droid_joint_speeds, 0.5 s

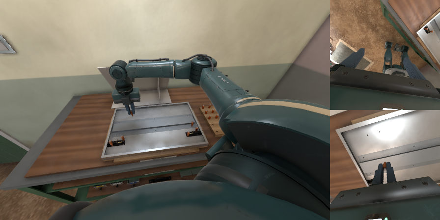R joints 91 36 -92 87 91 -89 81, 515 -176 113, -1 0 -100, -51 -86 0, 10. L joints 150 55 -112 111 -50 105 -126, 334 249 373, 0 0 -100, 0 -100 0, 110. Torso joints 392. Base. Head -39 42. Camera 95 -53 487, 58 -47 -67, -63 -78 0

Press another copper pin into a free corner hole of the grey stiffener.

[-0.04, -0.50, -0.02, -0.64, 0.00, 0.04, -0.14, 1.00, 0.00, -0.01, 0.00, -0.02, 0.01, 0.01, 0.00, 0.00, -0.005, 0.000, 0.000, 0.000, 0.00, 0.00]
